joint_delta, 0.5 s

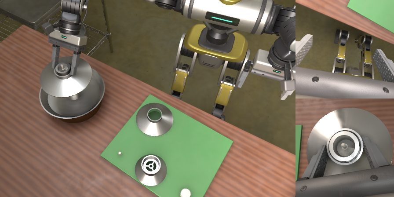R joints 135 87 -115 107 -97 73 22, 469 -446 1066, 62 -3 -79, -3 -100 1, 61. L joints 127 41 -94 101 -58 105 -118, 382 168 1139, 0 0 -100, 0 -100 0, 110. Torso joints 369. Base. Camera 893 12 1745, -51 -19 -84, -35 94 0

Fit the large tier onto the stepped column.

R464521485522471455511491 B500500500
